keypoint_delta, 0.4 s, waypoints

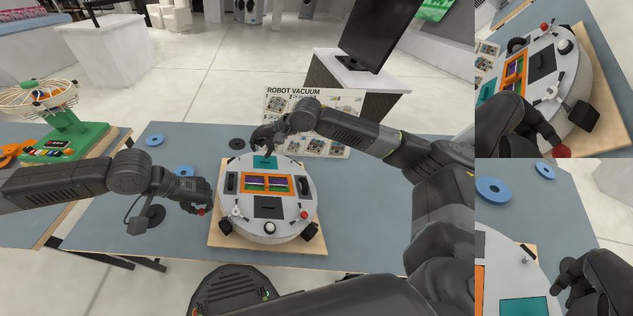R 90 430 415, 0 100 -1, -79 1 61, 23, tips 15 21 125, 16 73 125, 6 44 74, -10 40 66, -22 39 58. L -101 445 193, -1 100 0, -98 -1 -21, 6, tips 15 -32 124, 16 -60 125, 7 -45 63, -10 -43 56, -22 -41 51. Base. Head -11 46. Camera 1380, 1 75 67, 100 -1 0

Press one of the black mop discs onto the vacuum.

R452523600490500489511499519t500500500i500500500m500500500r500500500l501500502 L586484507506501501495500499t504474490i505527488m500500500r500501500l501501501 B500500500
